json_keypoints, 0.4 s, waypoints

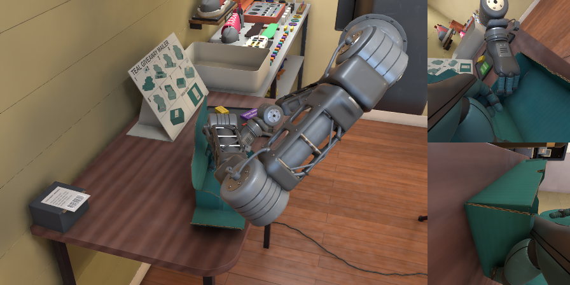R 449 -111 872, 83 2 -56, -11 99 -13, 4, tips 16 38 124, 21 58 123, 4 57 124, -12 55 120. L 425 29 954, 31 2 -95, -9 100 -1, 47, tips 14 -16 125, 21 -78 125, 4 -78 125, -13 -78 122. Base. Camera 71 1099 1741, 26 -80 -54, -95 -30 -2
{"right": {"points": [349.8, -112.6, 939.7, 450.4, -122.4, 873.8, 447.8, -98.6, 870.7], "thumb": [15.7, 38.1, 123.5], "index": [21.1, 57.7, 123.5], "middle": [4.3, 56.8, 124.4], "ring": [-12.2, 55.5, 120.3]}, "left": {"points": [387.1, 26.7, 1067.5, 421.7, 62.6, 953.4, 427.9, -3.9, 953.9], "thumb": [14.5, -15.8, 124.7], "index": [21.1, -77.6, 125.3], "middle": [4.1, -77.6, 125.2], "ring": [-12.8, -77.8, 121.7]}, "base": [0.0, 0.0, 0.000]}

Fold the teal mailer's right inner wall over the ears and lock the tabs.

{"right": {"points": [346.2, -111.3, 931.8, 449.4, -116.8, 869.9, 446.7, -97.2, 867.0], "thumb": [9.4, 56.0, 115.4], "index": [20.4, 51.5, 121.1], "middle": [4.1, 52.0, 122.1], "ring": [-11.9, 52.6, 118.9]}, "left": {"points": [420.2, -61.7, 1067.7, 430.4, -28.0, 948.2, 438.8, -94.1, 948.9], "index": [21.1, -77.7, 125.2], "middle": [4.1, -77.7, 125.1], "ring": [-12.7, -77.4, 121.7]}, "base": [0.0, -0.1, 0.000]}
